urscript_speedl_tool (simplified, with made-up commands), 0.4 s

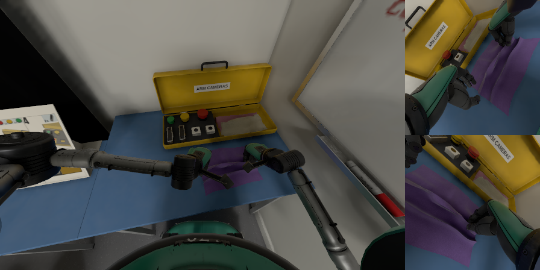R 195 530 272, 0 100 0, -23 0 97, 0, tips 16 42 126, 21 54 126, 4 51 126, -13 47 122, -28 49 110. L 5 486 223, 0 100 2, -33 1 -95, 30, tips 15 -24 125, 21 -69 125, 4 -69 125, -13 -69 122, -27 -71 110. Base. Head 0 46. Camera 1314, 0 78 62, 100 0 0

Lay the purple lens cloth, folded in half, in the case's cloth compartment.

right: speedl(in_tool([0.000, 0.000, -0.012, 0.00, 0.00, 0.00]), a=5)
right: rq_move(255)
right: set_thumb([0.000, 0.000, 0.000])
right: set_index([0.000, 0.000, 0.000])
right: set_middle([0.000, 0.000, 0.000])
right: set_ring([0.000, 0.000, 0.000])
right: set_little([0.000, 0.000, 0.000])
left: speedl(in_tool([0.000, 0.000, 0.000, 0.00, 0.00, 0.00]), a=5)
left: rq_move(176)
left: set_thumb([0.000, 0.000, 0.000])
left: set_index([0.000, 0.000, 0.000])
left: set_middle([0.000, 0.000, 0.000])
left: set_ring([0.000, 0.000, 0.000])
left: set_little([0.000, 0.000, 0.000])
set_base([0.000, 0.000, 0.000])
set_head([0.00, 0.00])
